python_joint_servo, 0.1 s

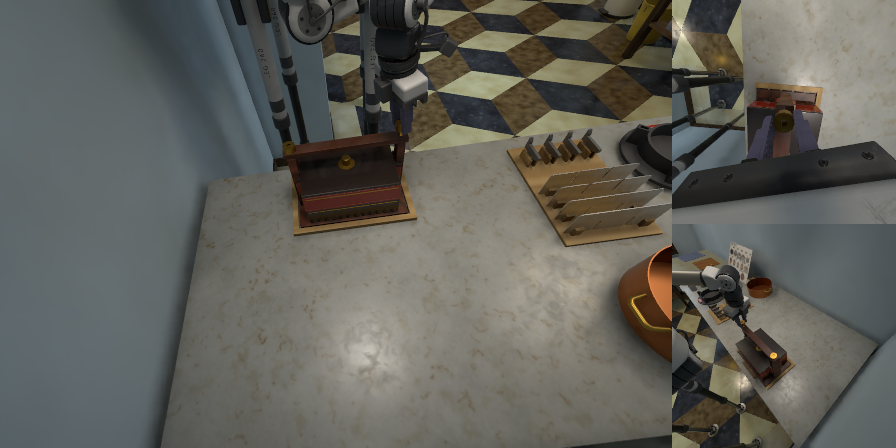R joints -107 105 77 141 75 93 -148, 474 192 213, -5 13 -99, 92 40 0, 27. Torso joints 665. Base. Camera 998 95 623, -56 -8 -83, 0 100 -9
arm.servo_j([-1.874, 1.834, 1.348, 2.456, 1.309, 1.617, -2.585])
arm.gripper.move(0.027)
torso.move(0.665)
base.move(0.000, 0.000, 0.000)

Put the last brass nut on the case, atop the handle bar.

arm.servo_j([-1.872, 1.832, 1.358, 2.458, 1.318, 1.613, -2.587])
arm.gripper.move(0.000)
